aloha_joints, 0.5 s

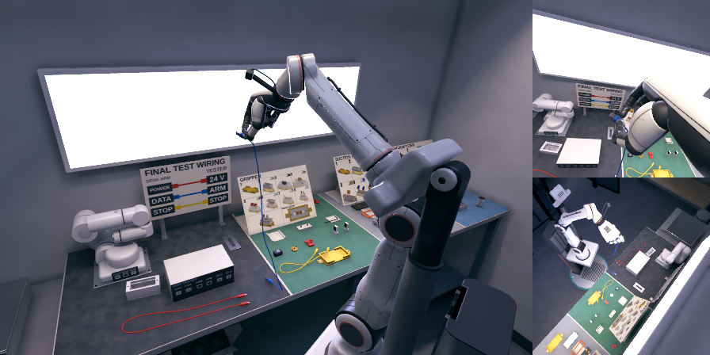R joints 2 -14 69 -37 90 16, 531 -17 638, 37 23 -90, 76 -63 15, 0, tips 25 51 155, 26 80 158, 9 64 89, -15 62 79, -31 60 72. Torso joints 483. Base. Camera -119 620 921, 60 -68 -42, -75 -67 2
[0.026, -0.245, 1.197, -0.650, 1.572, 0.277, 0.00, 0.025, 0.051, 0.155, 0.026, 0.080, 0.158, 0.009, 0.064, 0.089, -0.015, 0.062, 0.079, -0.031, 0.060, 0.072, 0.483, 0.000, 0.000, 0.000]

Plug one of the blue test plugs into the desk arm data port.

[-0.326, -0.171, 1.371, -1.082, 1.727, 0.770, 0.00, 0.027, 0.069, 0.146, 0.029, 0.063, 0.148, 0.009, 0.064, 0.089, -0.014, 0.062, 0.079, -0.031, 0.060, 0.071, 0.483, 0.000, 0.000, 0.000]
